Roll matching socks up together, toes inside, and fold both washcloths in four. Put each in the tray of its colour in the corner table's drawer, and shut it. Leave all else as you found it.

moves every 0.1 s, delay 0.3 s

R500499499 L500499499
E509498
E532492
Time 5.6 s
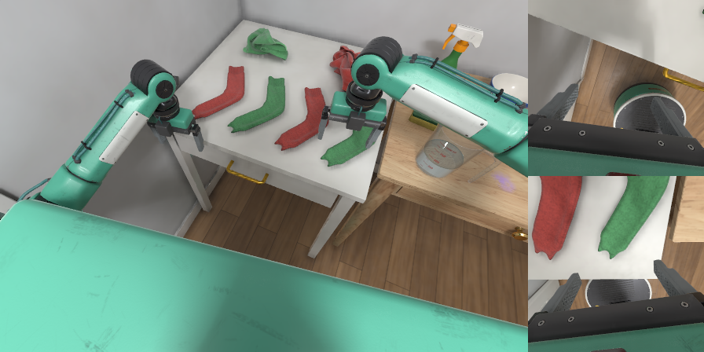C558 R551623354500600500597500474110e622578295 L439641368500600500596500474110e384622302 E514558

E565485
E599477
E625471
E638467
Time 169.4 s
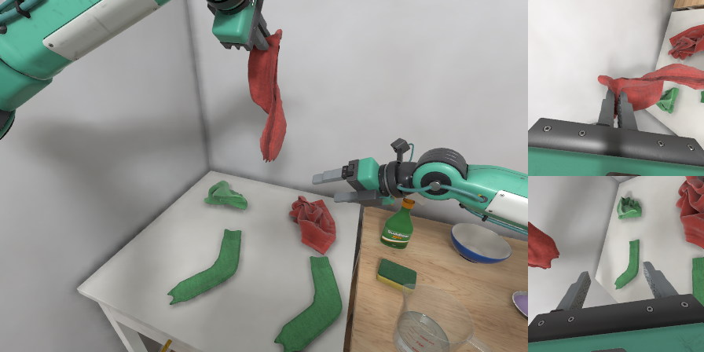C532 R533579366432551553569570521080e641557275 L500506382532551580476586455006e400520330 E512532

R489481498513496490500e494488506 L499499502503488502500
R489479498513495490500e493486506 L498498502503488502500
R489480498512495491500 L498499501502488502500
R489480498512496491500 L498498501503488501500
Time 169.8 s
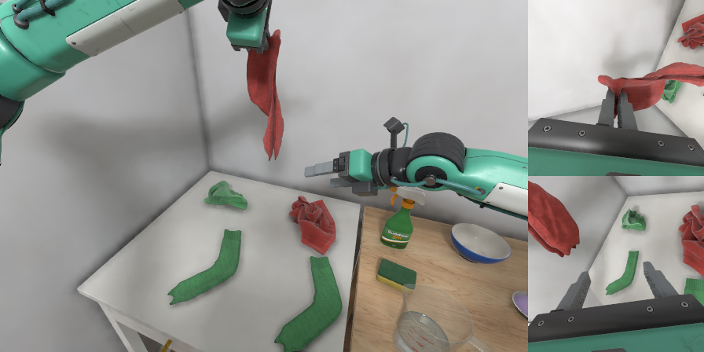C532 R529571366436550558576553537080e639551277 L499507384516548586482587454006e405516330 E512532

R489479498513496490500 L499498501503489501500
R490479498513496490500 L499499501503489502500
R489479498513496490500 L498498501503488502500
R489480498513496491500 L498498501503488502500
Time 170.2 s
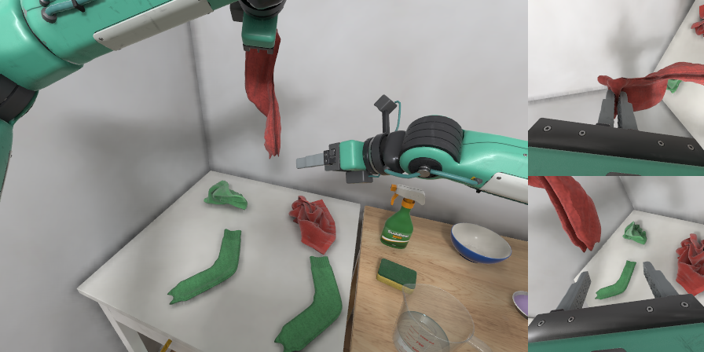C532 R525562365439548563579534551080e636544280 L499506385500545589488588455006e411512330 E512532

R491482498512496492500 L498498500502490501500e515490498
R492485498509497493500 L499499500502492501500e512488495
R494488498507498495500 L499498499502494501500e509489495
R495492498505499497500 L499499499501496501500e507492496
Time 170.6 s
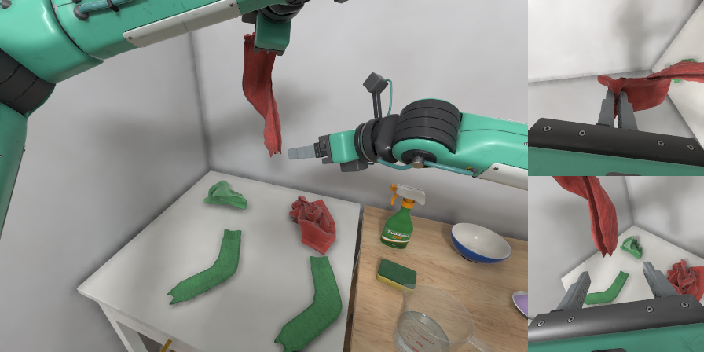C532 R521554365442544568579512560080e633539281 L499506386484542589493590456006e418509330 E512532

R498496499503499498500
R499498499 L499499499500499500500
hold
hold
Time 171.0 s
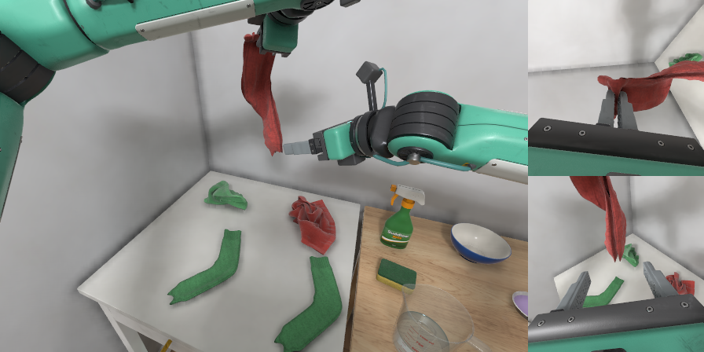C532 R518550365443542571578500563080e631536282 L498506386476540588495590457006e422504327 E512532

hold
hold
R499500499 L499499499
R498500499 L498500499
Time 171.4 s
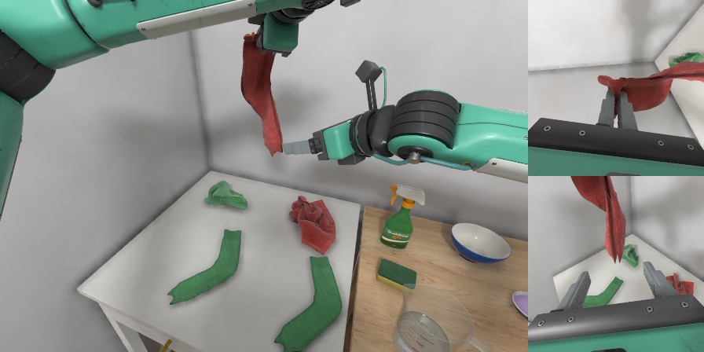C532 R518550365443542571578500563080e631536282 L498506386476541588496590457006e422503327 E512532

hold
hold
hold
hold
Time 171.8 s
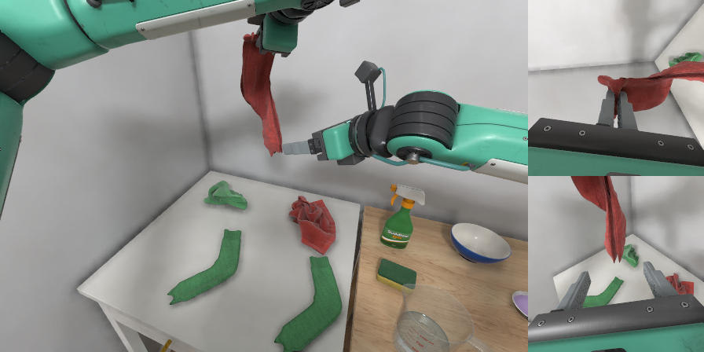C532 R518550365443542571578500563080e631536283 L498506386476541588496590457006e422504327 E512532

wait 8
R497500502500500500484
R494502505
R491504509501500501500
R488504512
R486505517501501501500
R483507519501500501500
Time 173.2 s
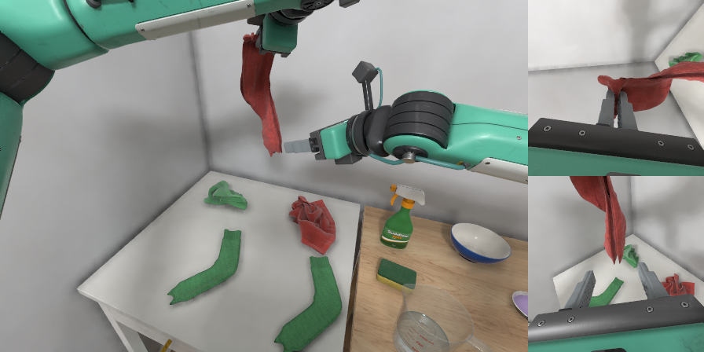C532 R517551366443542571578500563064e630536284 L498506386476541588496590457006e422504327 E512532

R482509520501500501500e481506518
R483509519e481505517
R485508516501500500500e483506515
R487507513e486506512
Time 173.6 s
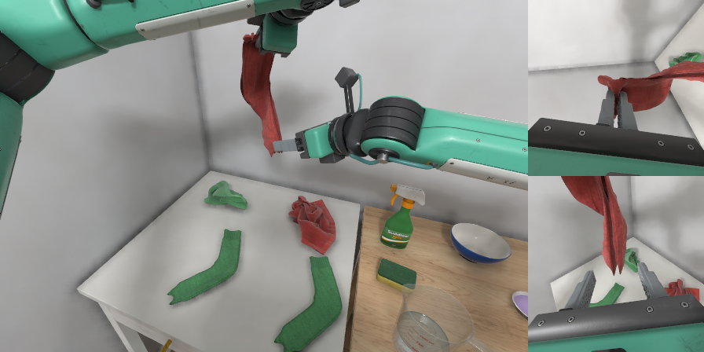C532 R511553374442540571578500563064e625538290 L498506386476541588496590457006e422504327 E512532

R491505510
R494503507
R497501502
hold
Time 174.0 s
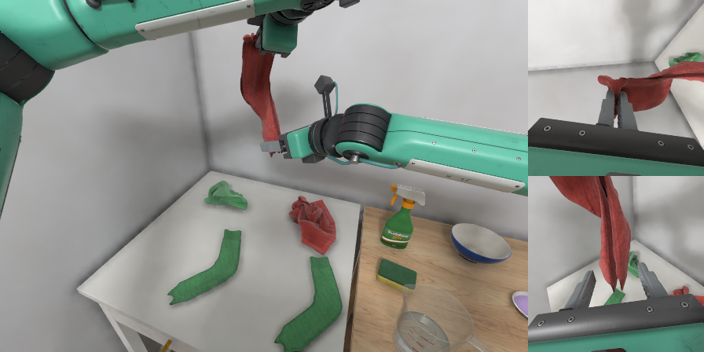C532 R505557381442539572578500563064e618540296 L498506386476541588496590457006e422504327 E512532

hold
R500499499
R500499499500500500495
hold
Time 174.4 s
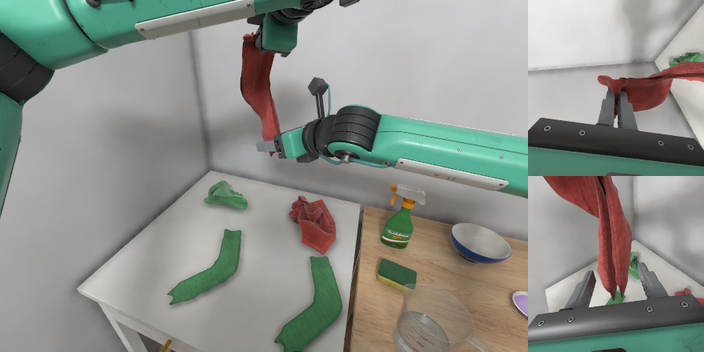C532 R504558383442539572578500563064e616541298 L498506386476541588496590457006e422504327 E512532

R499499499500500500495
hold
R500499498500500500495
R500499498
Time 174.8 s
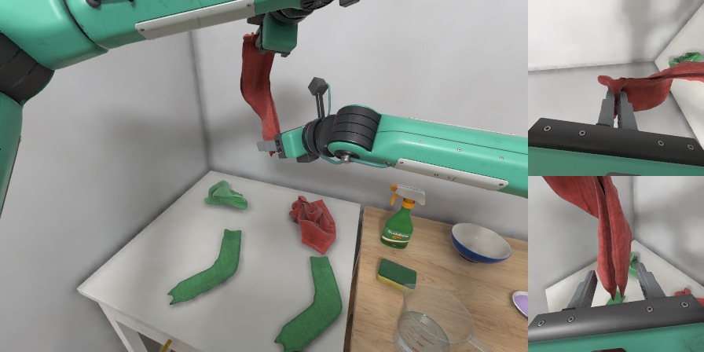C532 R504558383442539572578500563059e616541298 L498506386476541588496590457006e422504327 E512532

R500499499500500500495
hold
R500499499501500500495
hold
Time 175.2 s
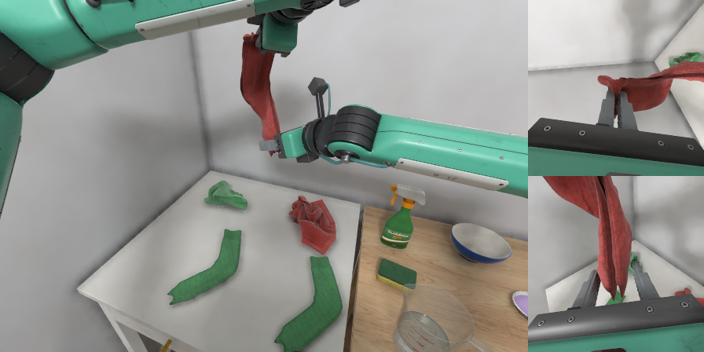C532 R504558383442539572578500563049e616541298 L498506386476541588496590457006e422504327 E512532

R500499498500500500495
hold
R499499499500500500495
hold
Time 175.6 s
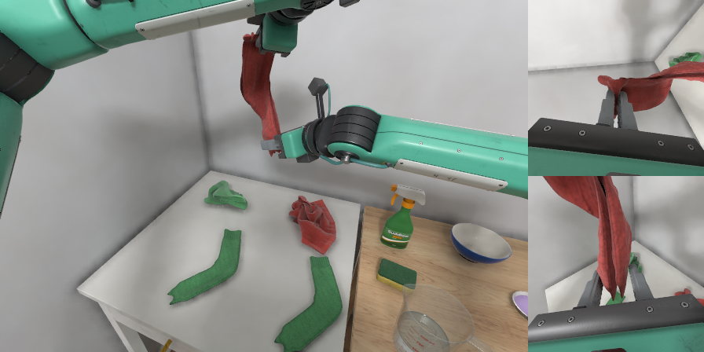C532 R504558384442539572578500563039e616541298 L498506386476541588496590457006e422504327 E512532

R500499499500500500495
hold
R500499498500500500495
hold
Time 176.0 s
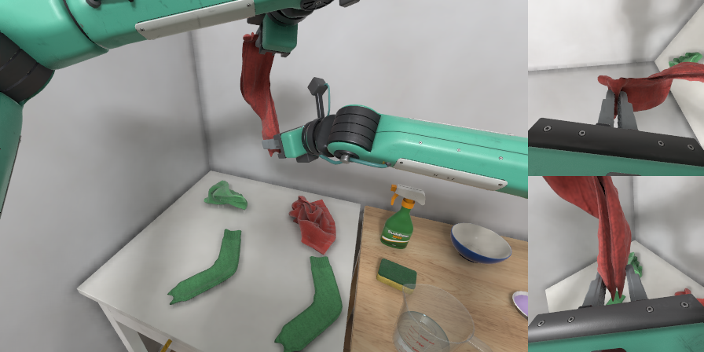C532 R503558384442539572578500563029e616541298 L498506386476541588496590457006e422504327 E512532

R500499499500500500495
R500499499
R500499499500500500496
hold
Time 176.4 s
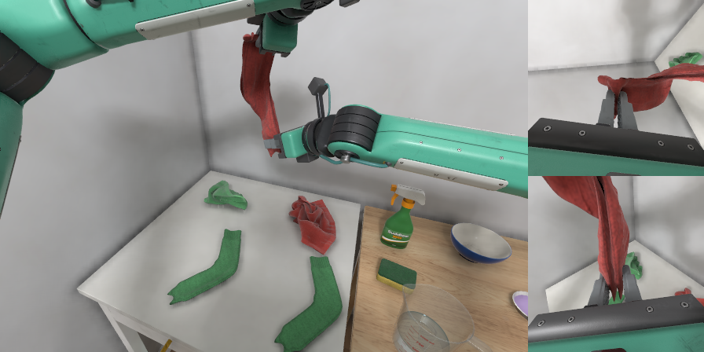C532 R504558383442539572578500563019e616541298 L498506386476541588496590457006e422504327 E512532

R499499498500500500497
hold
R499499499501500500497
R500499499
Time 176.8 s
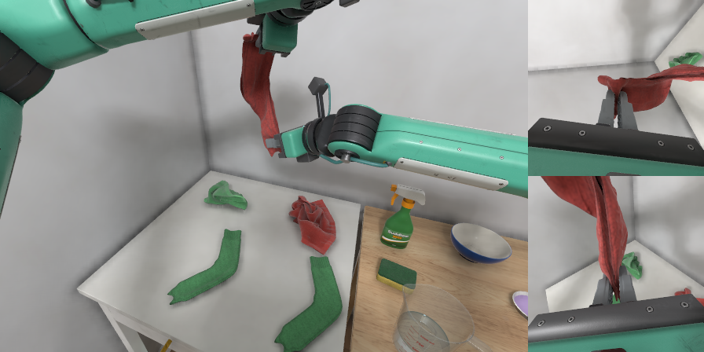C532 R504558384442539572578500563010e616541298 L498506386476541588496590457006e422504327 E512532

hold
hold
hold
R500499499500500500505
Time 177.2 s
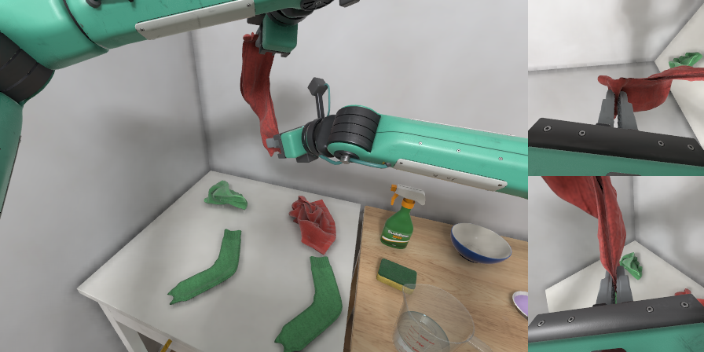C532 R503558383442539572578500563004e616541298 L498506386476541588496590457006e422504327 E512532

hold
hold
hold
hold
hold
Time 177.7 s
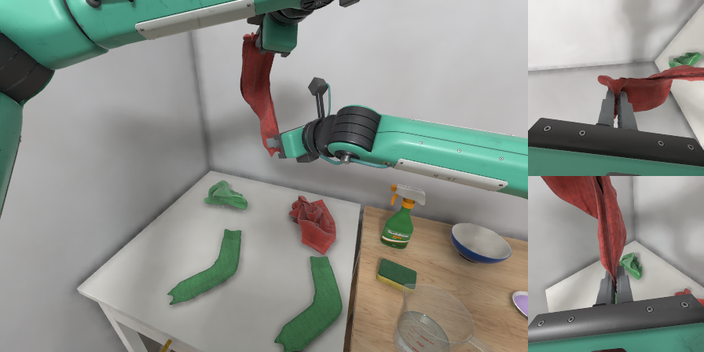C532 R504558384442539572578500563004e616541298 L498506386476541588496590457006e422504327 E512532

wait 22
R500500499 L499500497500502499500
R501500501500500501500 L498502494500504498500
R502500502 L496505492499507497500
R503500503499500502500 L496508491499509497500
R504500504499500503500 L495510488498512496500
R505501506500500503500 L495512486498514496500
R505501506500500504500 L494512485498514495500e468516498
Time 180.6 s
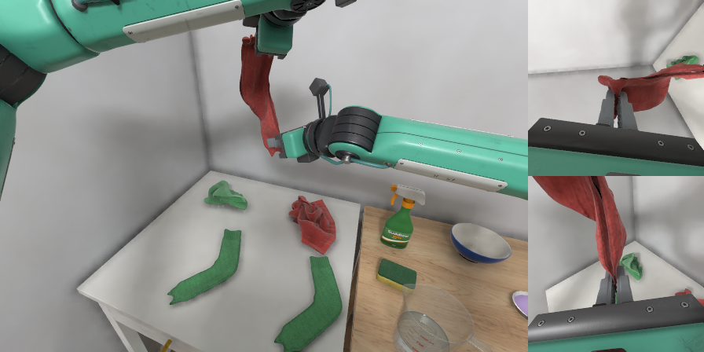C532 R504558384442538572578501563004e616542298 L497507384482542589495590457006e418505327 E512532

R505501506499501504500 L494513485497515495500e468517497
R506501506498501505500 L495515484497515496500
R506501506497501507500 L496518484497515497500
R506502506495502508500 L498521485497513498500
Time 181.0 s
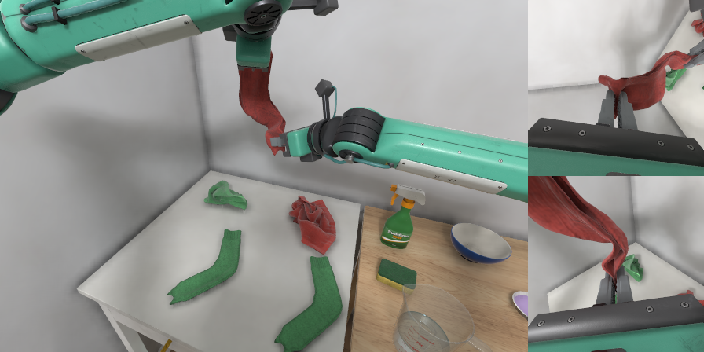C532 R506559387440536571578505563004e618544297 L495512379501544590492589456006e405511327 E512532

R506501505494502509500 L499523486497512499500
R506501504493502510500 L500524487497511500500
R506502504493503511500 L500524487497511501500
R505502504492503511500 L501525488498510501500
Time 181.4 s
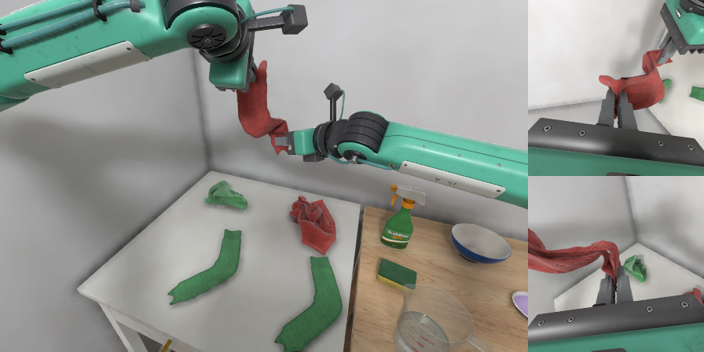C532 R509560390438534571578515561004e619547297 L493520373522548585487588454006e393520326 E512532

R505501504492503511500 L501524489498510501500e486516497
R505501504492503511500 L502524490497509501500e488514497
R505501504491503512500 L503524491497508501500e491514499
R505500504491503512500 L505523494498507501500e495513501
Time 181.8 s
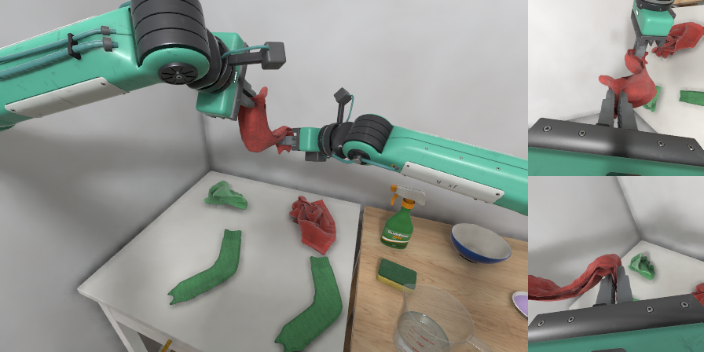C532 R511561392436532570576533555004e620552297 L493531368535551579479586453006e385528325 E512532

R504500503491503512500 L506520496499506501500
R503501502490503512500 L507519497499505501500
R503500502490503512500 L507518498498504501500
R503500502491503512500 L508517499498504501500
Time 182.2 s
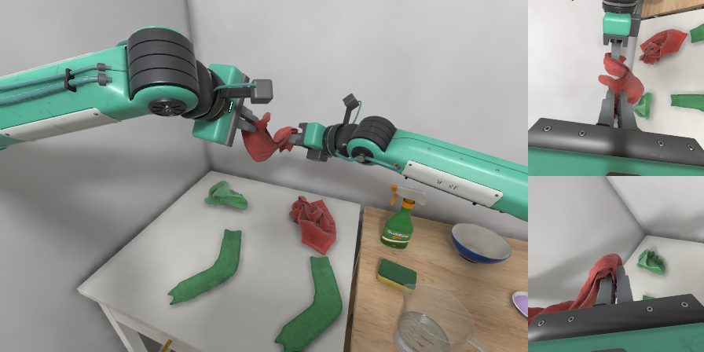C532 R513562395433529569571553546004e621556297 L494541365543554572473584453006e381533324 E512532

R502500502491503512500 L508517499499504501500
R502499502490503512500 L508517500499503501500
R502499501491502512500 L507516500499503501500
R502499501492502510500 L506515499499503501500
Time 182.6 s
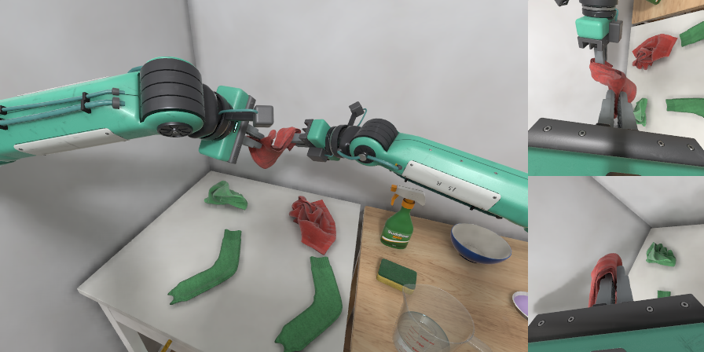C532 R514562396432527568562570535004e621560297 L497549365547556568468583453006e381537325 E512532

R502500501493502509500 L506512499
R501499500495502507500e500502500 L505508499500502500500
R501500500497501504500 L503505499e501502501
R500498499498500502500 L501502498
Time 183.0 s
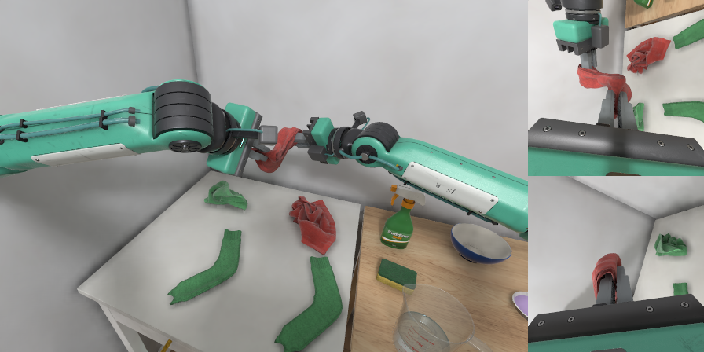C532 R515563398430524567550584522004e620563297 L500557365549558565465581454006e382540327 E512532

R500498498499500501500 L501499498
hold
hold
hold
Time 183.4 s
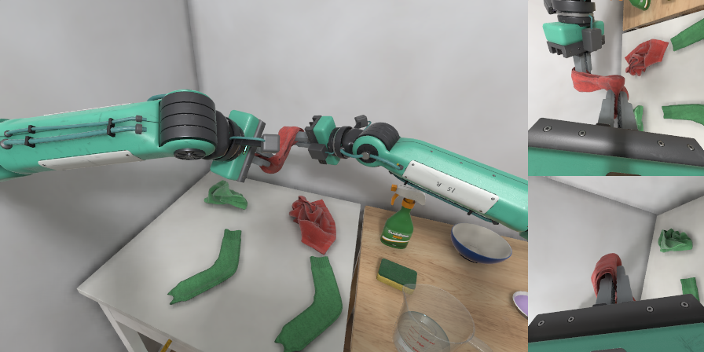C532 R515562398429523566544588517004e621563297 L501559365550558564465582454006e383541327 E512532

hold
hold
L501499499
hold
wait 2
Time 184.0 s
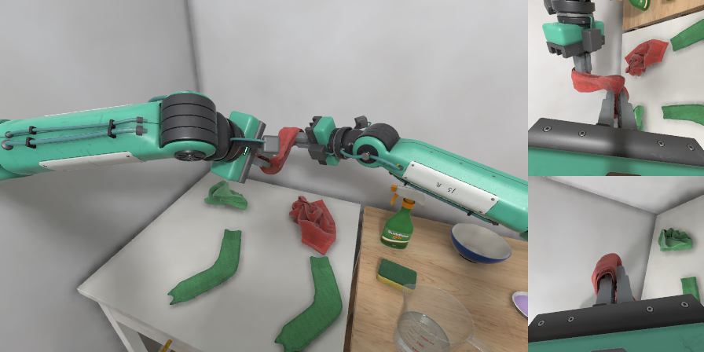C532 R516563398429523567544588517004e621563297 L502560366550558564465581454006e383541328 E512532

R500498497499500502500 L501499498500500501500
R500498497496501504500
R500499498493501508500 L503499498
R499499498490501511500 L503499498
R499499497488501513500 L504499498
R500499497487502513500 L504499498500499500500
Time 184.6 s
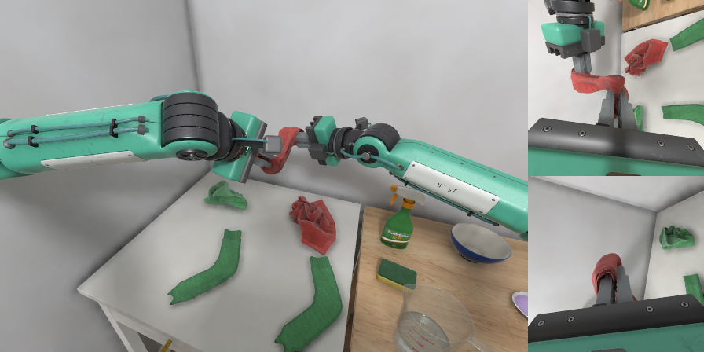C532 R516562398429522566540591513004e621563297 L502560365550558564464581454006e383541328 E512532

R500498497488502514500 L504500498
R500498497488502514500 L504500498
R499499498488501514500 L504500498500500501500
R499498498487501513500 L504499498
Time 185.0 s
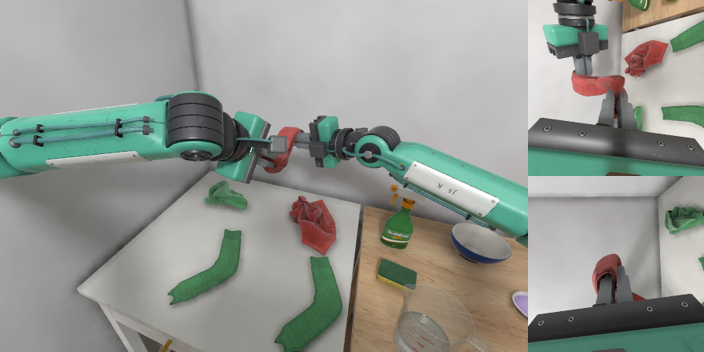C532 R515562398426520564523597496004e621566297 L504560365549558564465581453006e385541329 E512532

R500498497487502513500 L505499498500499500500
R500498497488502513500 L504499498500499500500
R499498497488502514500 L504499498
R499498498488501514500 L504500498
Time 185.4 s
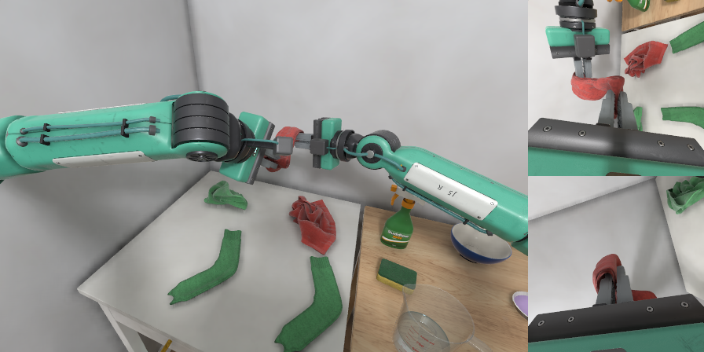C532 R515562397424516562502597477004e620570296 L505560365549559564464581453006e387540330 E512532

R499498498487501513500 L504500498500499500500
R500499498487501513500 L503500499
R499498497487500513500 L503500499
R499498497487500512500 L503500499500500501500
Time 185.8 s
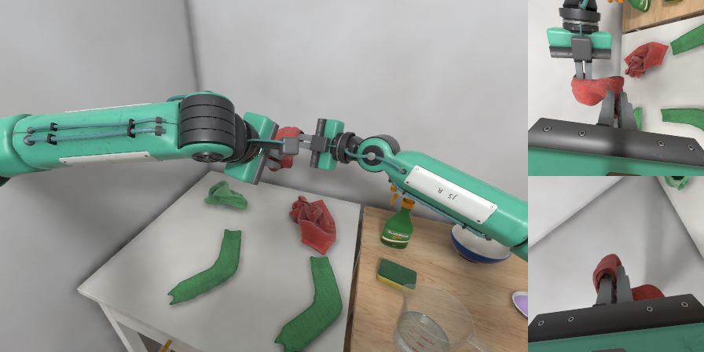C532 R515562397422512561483590461004e620573296 L507560365548559565465581453006e389540331 E512532

R499498497486500512500 L503500499
R499499497486500512500 L503500499500499500500
R499499497486499512500 L502501499
R499498497486499512500 L502501500
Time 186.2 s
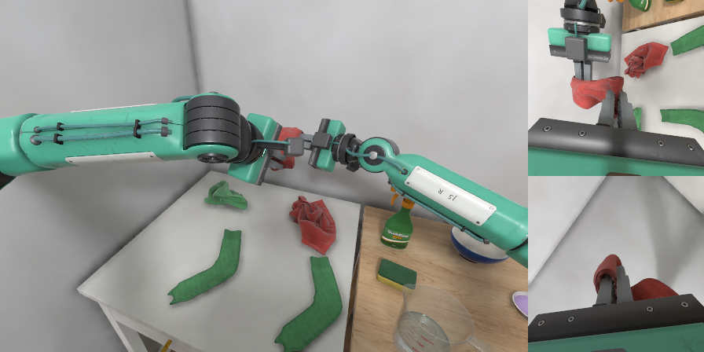C532 R514561396420509560467576444004e620575296 L508560365547559565465581452006e391539332 E512532

R499498497486499512500 L502500500
R499498497486500512500 L502500500
R499499497486500512500 L502500500500499500500
R499498497487500512500 L502501500
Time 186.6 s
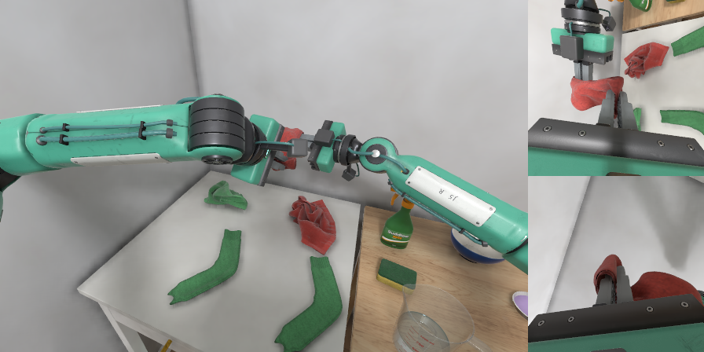C532 R514561396418507557455556430004e620578296 L509561365547559566466581452006e392539333 E512532

R499498498487499512500 L503501499
R499498498486499512500 L503501499500499500500
R499498498487500511500 L502500500
R500499497490500509500
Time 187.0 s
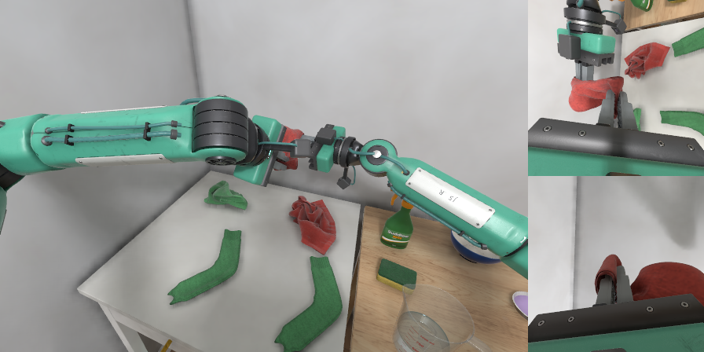C532 R514561395417503556448532421004e619579296 L510562366546559566466581451006e393540333 E512532

R500498498494500505500 L501499499
R500499499498500502500
R500499499
hold
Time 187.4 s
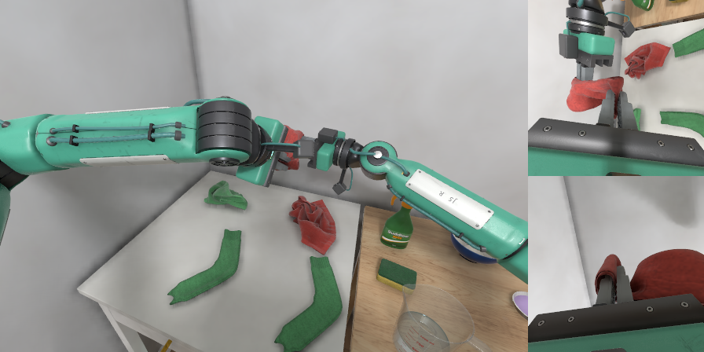C532 R514561395416500555445510417004e619581295 L511562366546559567467581451006e394540334 E512532

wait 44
R500498498498500501500
R500498498495500503500
R500499498492499506500 L499499500
R499499499489499508500
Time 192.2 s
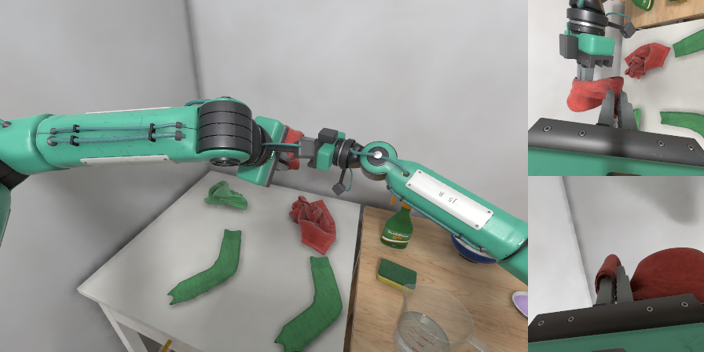C532 R514561395417500555445509417004e619581295 L511562366546559567467581451006e394540334 E512532

R499499499486500510500 L498500501
R499498498485500511500 L498500501501500500500
R500498498485499511500
R499498498485499510500 L499499500
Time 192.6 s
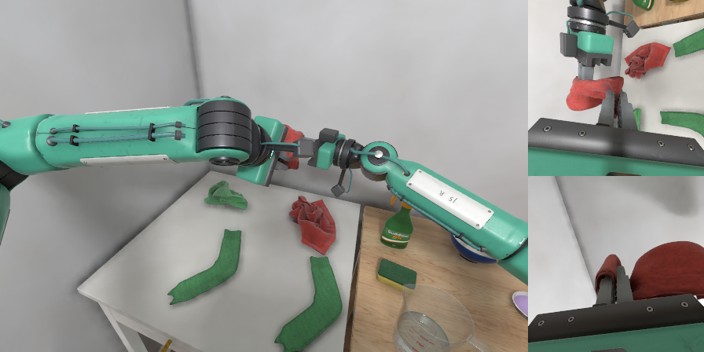C532 R513561395416499554446496416004e619581295 L510562366546559567467581451006e394540334 E512532

R499498498485500510500 L499500501
R500498498485500510500 L498500501500501500500
R500499499485499511500 L498499500
R499499499485499511500 L499499500501501500500
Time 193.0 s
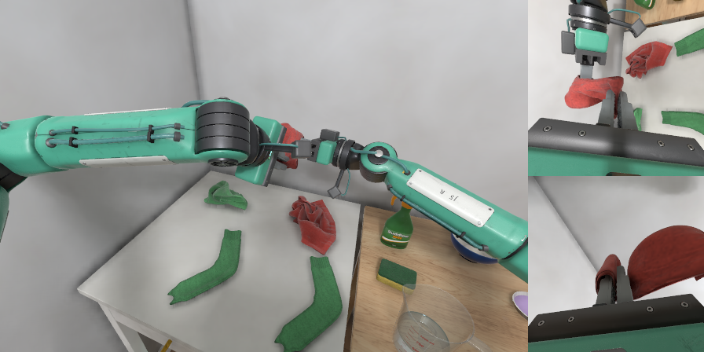C532 R513561395416498554449469420004e619580295 L510562367546558567467581452006e393540334 E512532

R499499499485499510500 L499499501
R500498498485500510500 L498500501
R500498498485500511500 L498499501
R500498498485499511500 L499499500
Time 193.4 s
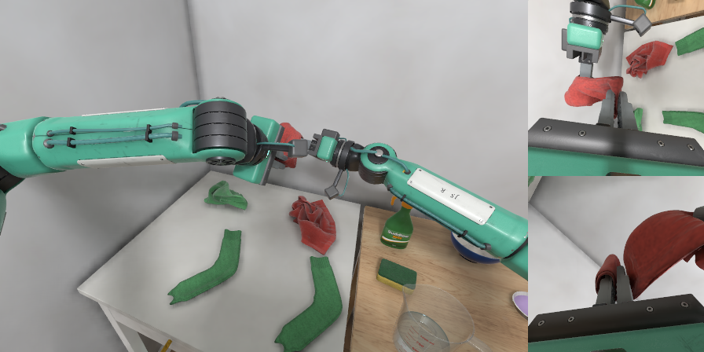C532 R513561395416496554457444429004e620579295 L509562368546558567467581452006e392541333 E512532

R500499499485499510500 L499499500
R500499499485499510500 L499500501
R499498499485500510500 L498500501501501500500
R500498499485500511500 L498499501
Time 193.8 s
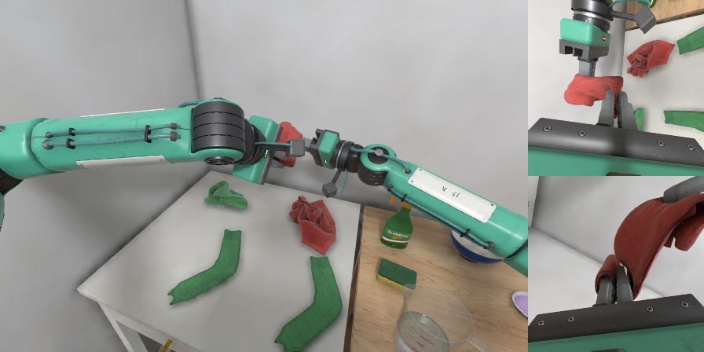C532 R513560394416495554468424443004e620578295 L509562369547558567467582453006e392541333 E512532

R500498498485499511500 L499499501
R500499498484499510500 L499499501500501500500
R500499499485499510500 L499499501
R500498499485499511500 L498499502
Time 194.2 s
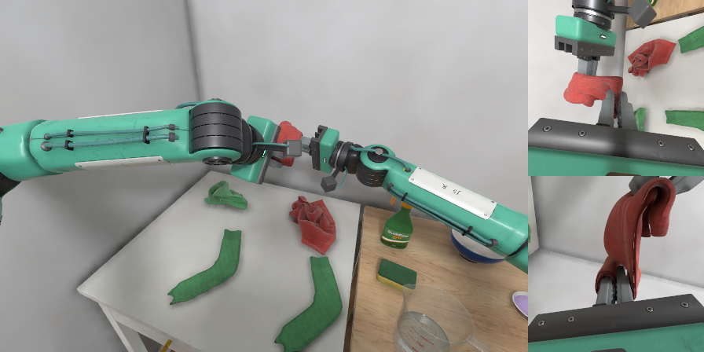C532 R512560394417494555481410462004e620576295 L508563370547557567467582454006e390542332 E512532

R500498499485499511500 L499499502
R500498498485499510500 L499500502500501500500
R500499498485499510500 L499500501
R499499498485499511500 L498499501501501500500
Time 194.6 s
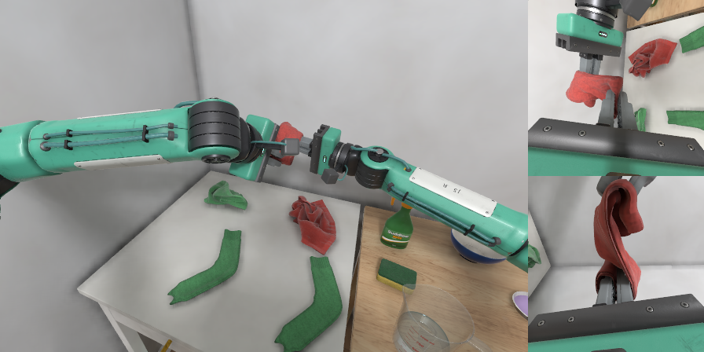C532 R512560394417493555497402483004e621575295 L507562372548557567467582454006e390543332 E512532

R499498499485499511500 L498499501
R500498499485500510500 L498500501
R501498499485500510500 L499500501500501500500
R500499499485499511500 L499499501e499499499
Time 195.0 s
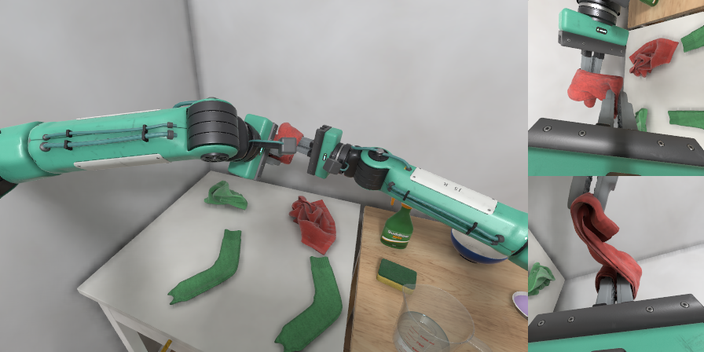C532 R512560394417492555513401505004e621574295 L507563373549556567467583455007e389543332 E512532

R500499499486499510500 L499499501e499498499
R501499499489499507500 L499499500
R501498499493500505500 L499500499
hold
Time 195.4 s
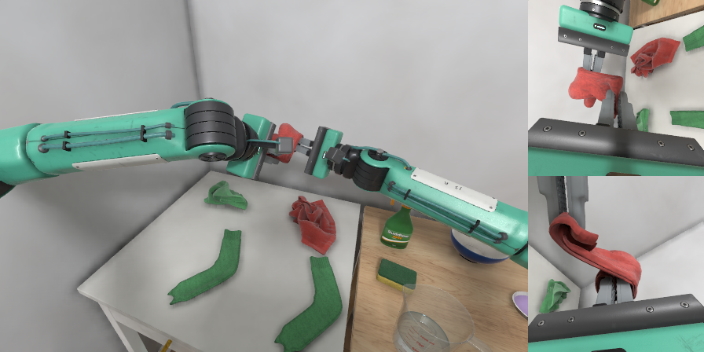C532 R512560394418491557528408526004e621573295 L506563374549556567467583455007e388543331 E512532

R501499499499500501500
R501499499
hold
hold
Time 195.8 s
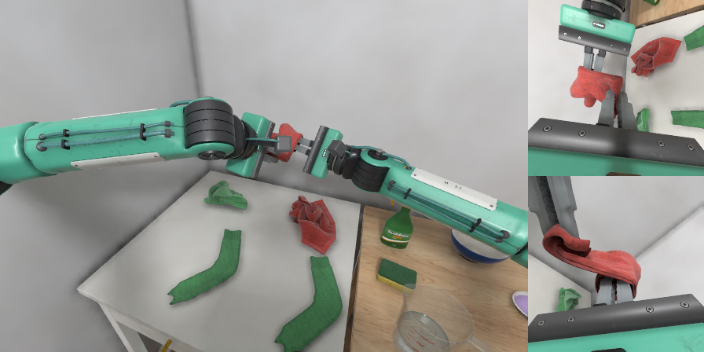C532 R512560394419491558535414536004e621573295 L506562375550556567467583456007e388543331 E512532

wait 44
R501498500498499501500 L500500499
R501498500495499503500 L500500500500501501500
R501498499492499506500 L500500501
R501498499490499507500 L500500501
R501498500489499508500 L500500502500500500500
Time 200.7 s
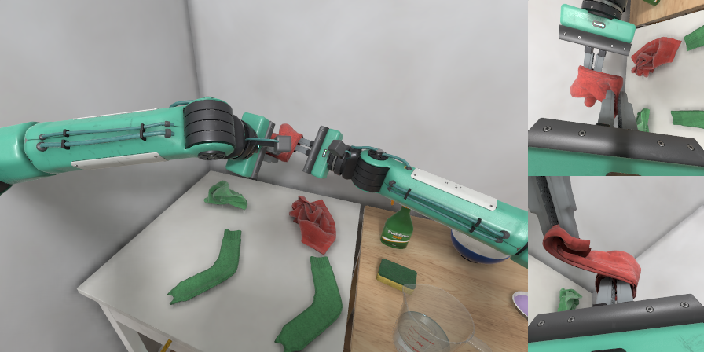C532 R512560394418491557536415538004e621572295 L506562375550556567467583456007e388543331 E512532

R501498500489498508500 L500500502
R501499499489498508500 L500500502
R501499499488499508500 L500500502
R501499500488499508500 L500500502
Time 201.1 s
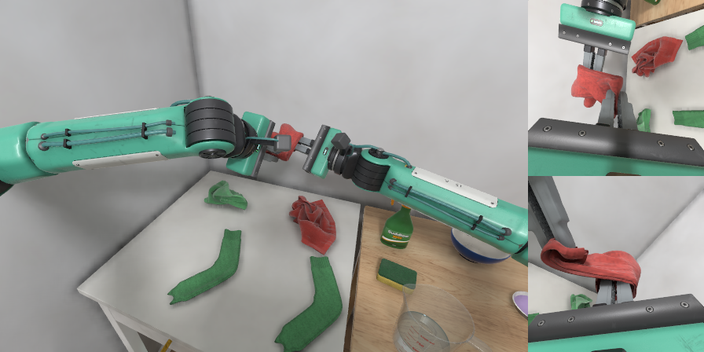C532 R512560394419491557543425549004e621572295 L506562377550555567466583456007e388543331 E512532

R501498500489498508500 L500500502500501500500
R501498499489498508500 L500500502
R501498499489499509500 L500500502
R501498499489499509500 L500499502
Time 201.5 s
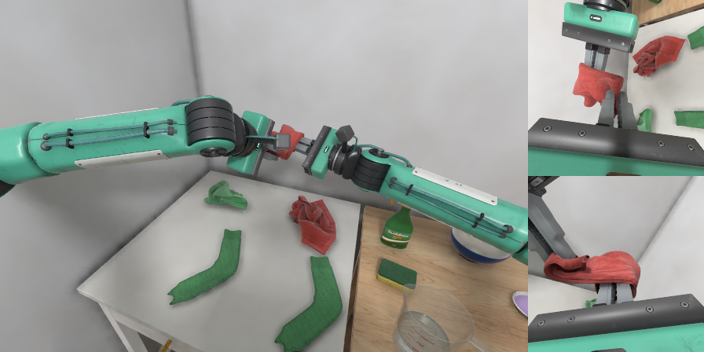C532 R512560394419491557550440562004e621571295 L506562378550555567467583456007e388544331 E512532

R501499499488498508500 L501499502
R501499499488498508500 L501500502501500500500
R501498499489498508500 L500500501
R500499499489498508500 L500500501
